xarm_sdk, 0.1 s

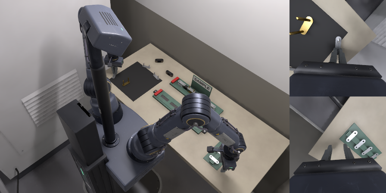R 273 -466 77, 0 0 -100, 69 73 0, 38. L 308 399 18, 0 0 -100, -56 83 0, 5. Base. Camera -344 -578 1225, 43 45 -78, 74 -67 1
right.set_servo_cartesian([273.5, -465.9, 77.3, -179.8, 0.1, 136.6])
right.set_gripper_position(290)
left.set_servo_cartesian([307.8, 399.0, 17.7, 179.9, -0.2, -146.0])
left.set_gripper_position(42)
base.move(0.0, 0.0, 0.0)

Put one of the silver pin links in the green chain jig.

left.set_servo_cartesian([307.8, 399.0, 17.6, 179.9, -0.2, -146.0])
left.set_gripper_position(1)
base.move(0.3, -0.2, 0.0)
